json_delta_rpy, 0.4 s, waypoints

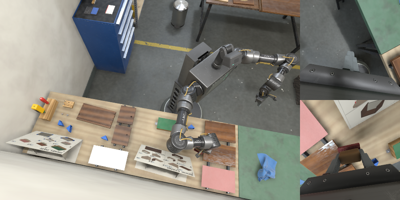R 401 -390 162, 0 0 -100, -94 -35 0, 56. L 467 281 141, 34 0 -94, 0 -100 0, 0. Base. Camera 295 -813 1518, -30 26 -92, 63 77 1

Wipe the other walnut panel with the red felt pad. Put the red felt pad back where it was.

{"right": {"position": {"x": -0.7, "y": -0.6, "z": 0.2}, "rotation": {"roll": 0.0, "pitch": -0.1, "yaw": 0.0}, "grip": 0.43}, "left": {"position": {"x": -0.2, "y": -0.9, "z": 0.8}, "rotation": {"roll": 0.0, "pitch": -0.1, "yaw": 0.0}}, "base": {"forward": -3.4, "left": 0.2, "turn_left": -7.4}}
